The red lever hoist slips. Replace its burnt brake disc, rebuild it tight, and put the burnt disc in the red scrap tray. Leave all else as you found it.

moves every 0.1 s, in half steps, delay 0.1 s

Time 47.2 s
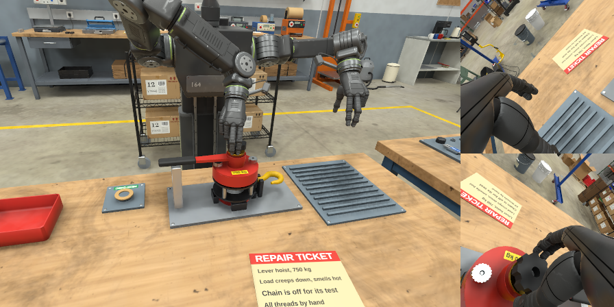C529 R510581408500600500471500404060t512503605i520575605m505576606r491534555l482533548e455495429 L584564426500600500493500600081t513511603i520411604m505410605r491467556l482467550e614528517

R497498503500616503500l501500501e597496547
R498498504500584500500l501500501e574492543
R501498504500546500500
Rl500500501
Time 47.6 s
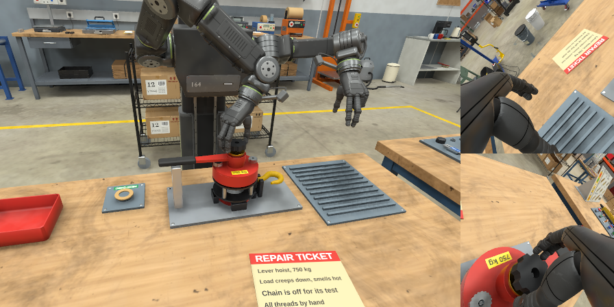C529 R510581408500600500422500438060t512503605i520575605m505576606r491534556l482533549e467494435 L584564426500600500493500600081t513511603i520411604m505410605r491467556l482467550e614528517

hold
R496498501
hold
hold
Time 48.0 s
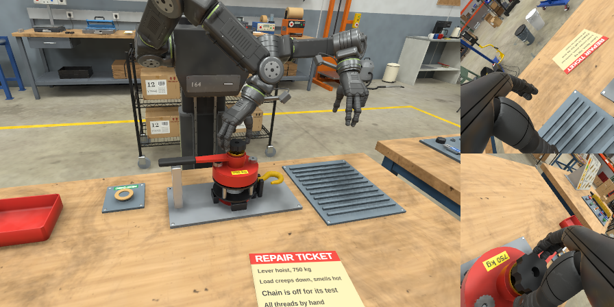C529 R510580408500600500420500440060t512503605i520575605m505576606r491534556l482533550e468494436 L583564426500600500493500600081t513511603i520411604m505410605r491467556l482467550e614528517

R497500503500498500500t500502500i500498500m500498500
R497500503500496500500t500504500i500496500m500495500
R496500501500494500500t500504500i500496500
R497498500500492500500t500504500i500496500m500495500
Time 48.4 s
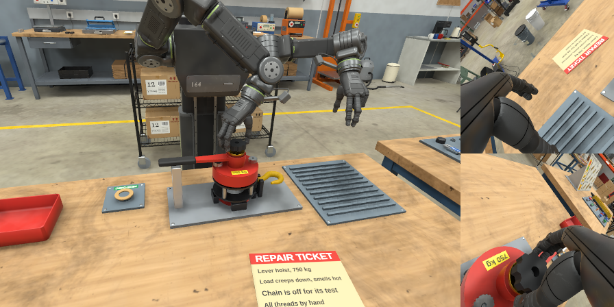C529 R510580409500600500421500439053t513506605i520572605m505572606r491534556l482533550e468494436 L583564426500600500493500600081t513511603i520411604m505410605r491467556l482467550e614528517

R497498500500492500500t500504500i500495500m500495500e493504493
R499498501500490500500t500504500m500495500e491506490
R497500503500480500500t500499500i500495500m500494500e484506485
R497500503500462500500t500504500i500498500m500497499e470506479
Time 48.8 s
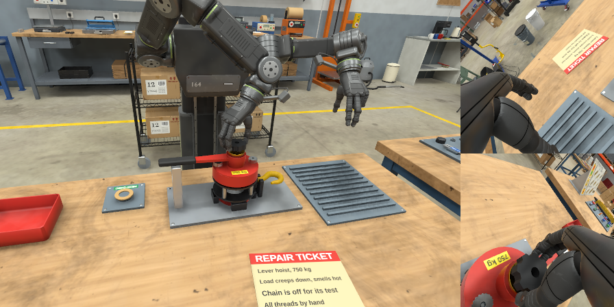C529 R510580408499600500425499434048t513508605i520569606m505568606r491534556l482533550e466494434 L583564426500600500493500600081t513511603i520411604m505410605r491467556l482467550e614528517

R499500501500426500500t500513499i500495499m500494498r500500498l500500498e446500473
R499500501501394499500t501522497i499492499m500492497l501500498
R499498501501370499500t500522497i499490499m500490498r500500497
R497498503501360499500t501523496i499489499m500489498l501501498e379510462
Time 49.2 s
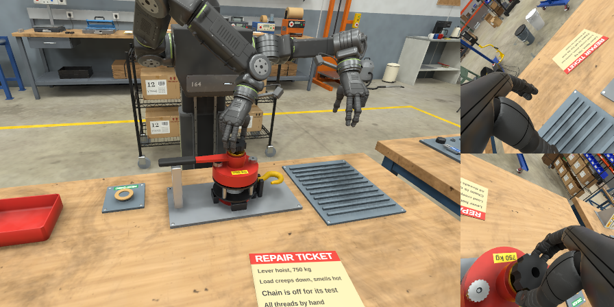C529 R510581408499600500467500406046t513509605i520568605m504567605r491534554l482533548e456493430 L583564426500600500493500600081t513511603i520411604m505410605r491467556l482467550e614528517

R497498503500358500500r500500498e363530454
R497498503499356499500m501488497r500500498l500500498
R497498503500356497500r500500498l500500498
R497498503501360499500
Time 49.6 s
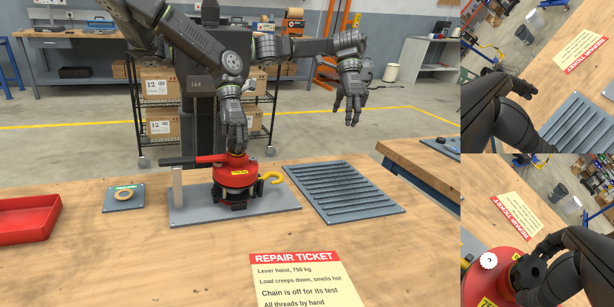C529 R510580408499600500546500411045t513510605i520568605m505567605r492534551l482534546e434497424 L583564426500600500493500600081t513511603i520411604m505410605r491467556l482467550e614528517

R496500504501372499500r500500498l500500498e430504504
R496500504501388499500e461496508
R497498503500404497500t501521496i499488498r500501498l500501498e463522495
R499498501500434497500
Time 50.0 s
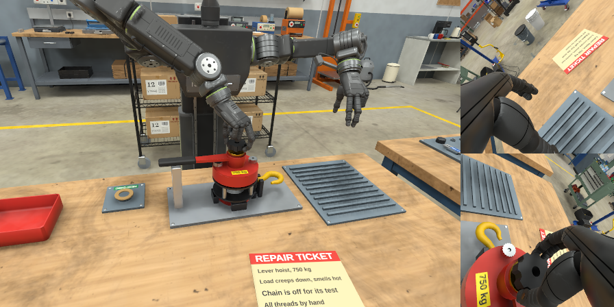C529 R510580409498600500592502461045t512511604i520568605m505568605r492534549l482534544e424498425 L584564426500600500493500600081t513511603i520411604m505410605r491467556l482467550e614529517

R497498500
hold
Rr500501499
hold
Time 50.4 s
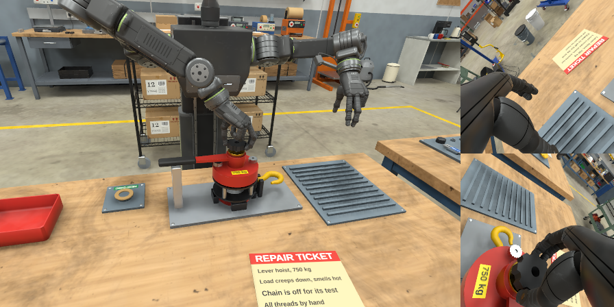C529 R510580408500600500597500475045t513510604i520568605m505568605r492535548l482535543e422502423 L583564426500600500493500600081t513511603i520411604m505410605r491467556l482467550e614529517

hold
R497498503500502500500t500512499i499493500m500493499
R497498503500508500500t500501500i500499500m500499500e497506497
R497498503500520500500t500499500i500501500m500501500r500499500e497506497
R496500504500538500500t500499500i500502500m500501500e497512494
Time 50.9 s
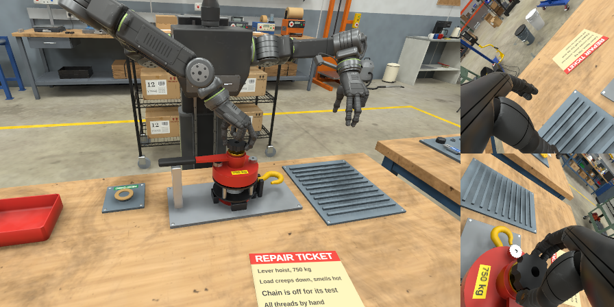C529 R510580408500600500596500473047t512509605i520569605m505569605r492535548l482535543e421502423 L583564426500600500493500600081t513511603i520411604m505410605r491467556l482467550e614529517

R496500504500566500500t501498500i500502500m500502500e506512492
R497500503500592500500t501497500i500502500m500502500
R499498499499612499500t500494500i499506500m500505500r500500503l500499502
R500498500497620497500t500496500m500505500r500499503l500499505
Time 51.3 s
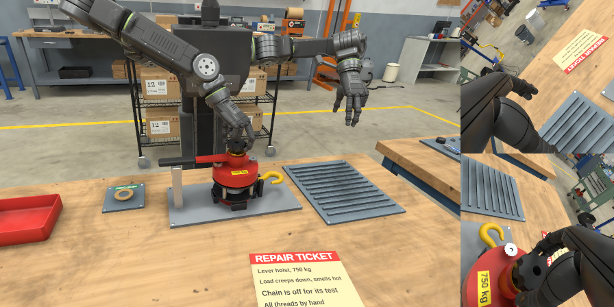C529 R509581409499600501574502433055t513505605i520573605m505573606r492534548l482534543e424504422 L583564426500600500493500600081t513511603i520411604m505410605r491467556l482467550e614528517

R500496500496622498500m500503500l500499504e593482502
R500498503497622500500i500499500r500500504e607474511
R500498503499620501500i500499500m500499500r500500504l500500501e622460527
R498498504499620501500l500500501e632446547
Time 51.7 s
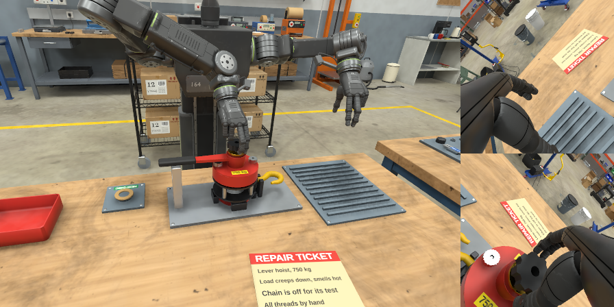C529 R510580408500600501514501401060t513503605i520576605m505576606r492534553l482533547e440500423 L583564426500600500493500600081t513511603i520411604m505410605r491467556l482467550e614529517

R497498503499622501500l500500501e633448557
R496498501499622501500r500500501l501499502
R497498503499622501500e604494540
R497498503501616501500l500500501e597498544
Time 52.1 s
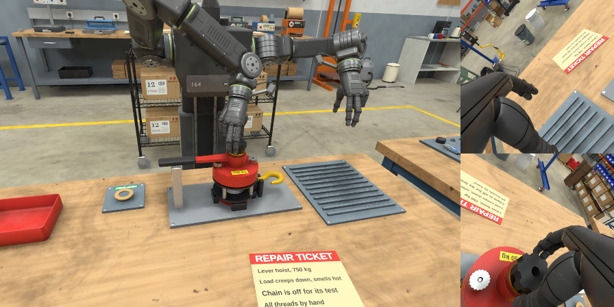C529 R510580408500600500448500415060t513503605i520576605m505576606r492533555l482533549e458495430 L584564426500600500493500600081t513511603i520411604m505410605r491467556l482467550e614528517

R500498503500584500500l500500501
R500496503500546500500
hold
hold
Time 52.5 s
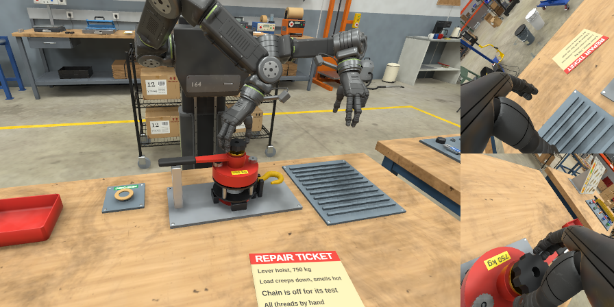C529 R510580408500600500421500439060t513503605i520576605m505575606r492533555l482533550e467494435 L584564426500600500493500600081t513511603i520411604m505410605r491467556l482467550e614528517

hold
R499500501
hold
hold
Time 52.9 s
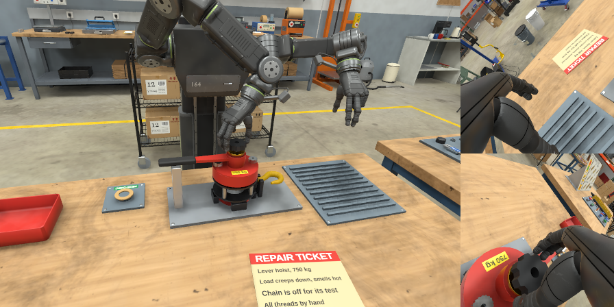C529 R510580408500600500420500440060t513503605i520576605m505575606r492533555l482533550e467494435 L583564426500600500493500600081t513511603i520411604m505410605r491467556l482467550e614528517

R497500503
hold
R497500503
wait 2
R499500501500498500500t500505500i500495500m500495500
R499500501500496500500
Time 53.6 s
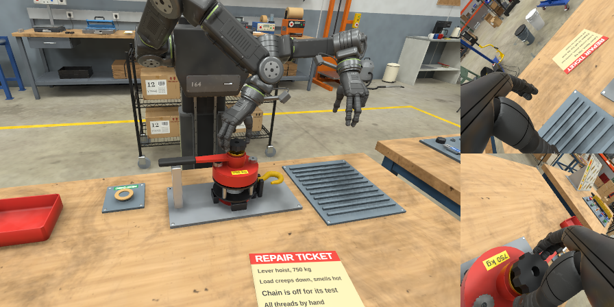C529 R510580409500600500420500439058t513504605i520575605m505575606r492533555l482533550e467494435 L583564426500600500493500600081t513511603i520411604m505410605r491467556l482467550e614528517

R499500501500494500500t500505500i500495500m500495500
R497498503500492500500t500504500i500495500m500495500
R496498501500492500500t500504500i500495500m500495500
R497498503500490500500t500504500i501500500m500500499
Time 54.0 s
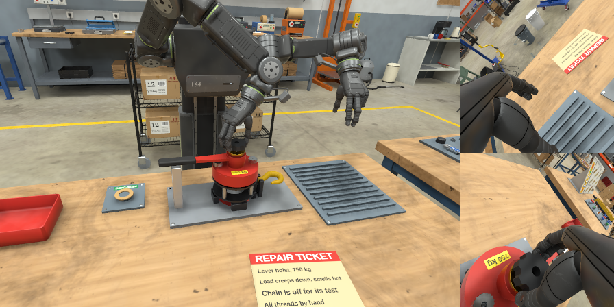C529 R510581409500600500423500436049t513508605i520570605m505569606r492533555l482533550e467494435 L583564426500600500493500600081t513511603i520411604m505410605r491467556l482467550e614528517

R499498501500480500500t500507500i500497500m500497499e484504488
R499498501500462500500t500515498i499493499m500493498r500500498l500500498e469508477
R497498500500428500500t500521497i499489499m500488498l501500498e443504470
R497498500500394500500i499489499r500500497
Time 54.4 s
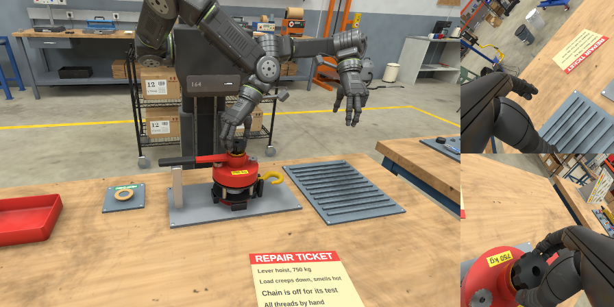C529 R510581408499600500437500423046t513510605i520569605m505569605r492533554l482533549e462494432 L584564426500600500493500600081t513511603i520411604m505410605r491467556l482467550e614528517

R497498503501370499500t500522496i499488499m500488498l501501498
R497498503501360499500t501522496i499489499r500500498e380510460
R497498503501358499500r500500498l500500498e363530454
R497496503500358497500r500500498l500500498
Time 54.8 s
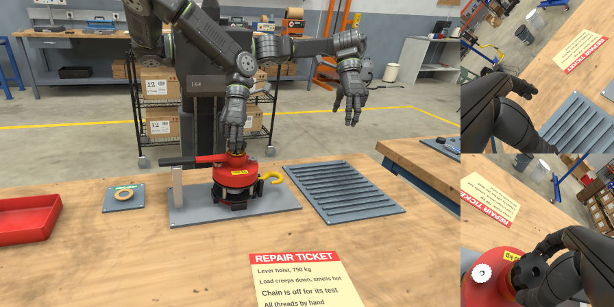C529 R510580408499600501507501400045t513510605i520568605m505568605r492533551l483533547e445495427 L583564426500600500493500600081t513511603i520411604m505410605r491467556l482467550e614528517

R497496503500358497500
R497498503499360499500r500500498l500500498
R497498503500370500500e415528493
R496498501501384499500
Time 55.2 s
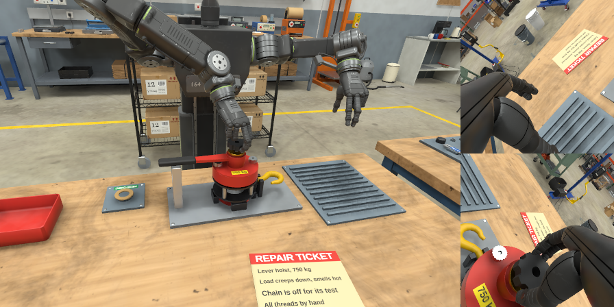C529 R510580409498600500576502435045t512510605i520568605m505568606r492533549l482533544e427499424 L583564426500600500493500600081t513511603i520411604m505410605r491467556l482467550e614528517

R497498500500404497500r500501499l500501499e452538489
R497496500500436494500
hold
hold
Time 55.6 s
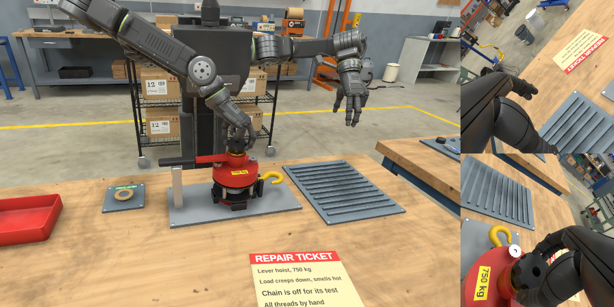C529 R510580409500600500597500475045t513511605i520568605m505569606r492534548l482534543e420504423 L583564426500600500493500600081t513511603i520411604m505410605r491467556l482467550e614529517

Rr499501499l500501499
hold
Lt500499500i500503501m500501500
R499486501 L479502498500498500500t500494501i500509501m500507500
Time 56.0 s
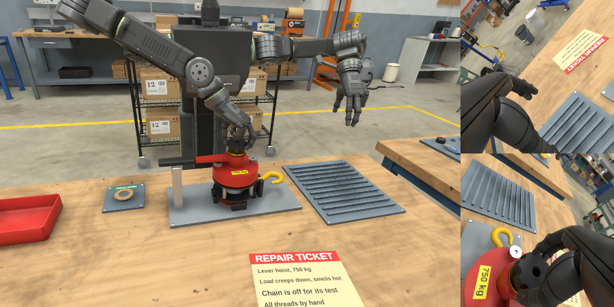C529 R510580409500600500597500475045t513511605i520568605m505569606r491535547l482535543e420504422 L583564426500600500493500600081t513510603i520411604m505411605r491467556l482467550e614529517

R499468501 L454506491t500489501i500513501m500512500
R486452497500506500500 L423510484500494500500t500492501i500505500m500512500e494466446
R469448490500514500500 L396514478500494500500t500494500i500504500m500505500e488458422
R442464477500522500500e444494519 L381516476500492500500t500498500i501500500e479452403
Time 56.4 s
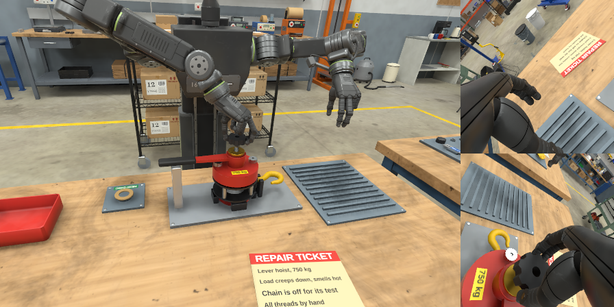C529 R507573407500600500596500470045t513511605i520568605m505569606r491535547l482535543e417502424 L571566423500600500489500599065t513500604i520422606m505423605r491467556l482467550e613525510

R418490466500526500500e427516518 L374518474500492500500t500492501i500505500m500502500r500499499
R397512456500530500500 L372520473500492500500t500498500i500502500m500502500r500499500
R386522449500530500500e404548522 L371520471499492501500t500493500i500502500m500504500r500500499
R379526448500530500500e401552528 L371520471499492501500t500502500i500499500m499500500r500500501e437460374
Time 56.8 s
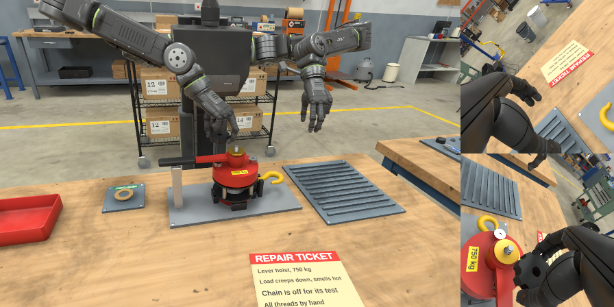C529 R494574401500600500590500457045t513511605i520568605m505569606r491535547l482535543e403506428 L553569418500600501485499599058t513495605i520425606m505425605r491466555l482467550e607517491

R378526449500530500500e405558532 L372518473499492501500t500502500m500499500e419448376
R378526449499532501500e409562537 L372518473499492501500m500499500e401436382
R378528449500532503500 L374518474500492500500e391442389
R379534448500532503500 L374518474500492500500e379446399
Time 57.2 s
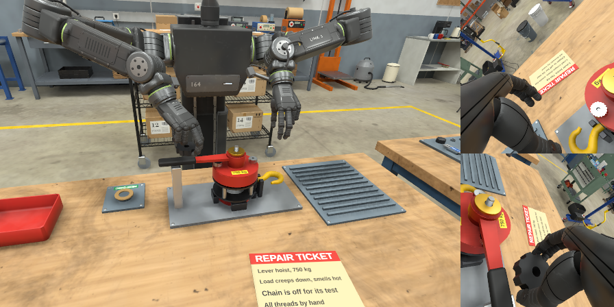C529 R474578392500600500581500442045t513511605i520568605m505569606r491535547l482535543e387516434 L532573413500600500480500598060t513497605i520424606m505424605r491466556l482467550e592508471

R383542449500530503500e440554541 L378518476500492500500e374458409
R392558452499528501500e450558534 L393518478499492501500e383466428
R401574457499528501500 L414514483e399472449
R410586460499526501500 L444508489499496501500e429480470
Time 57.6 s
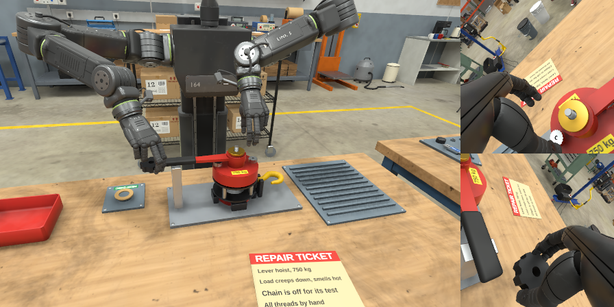C529 R455587383500600500570500429045t513511605i520568605m505569606r491535547l482535543e378525440 L513576409500600501476499597060t513497605i520424606m505424605r491466556l482467550e573501458

R414590462499526501500 L472502496
R415592463499526501500e485548511
R417594465499524501500
R428598471500520500500
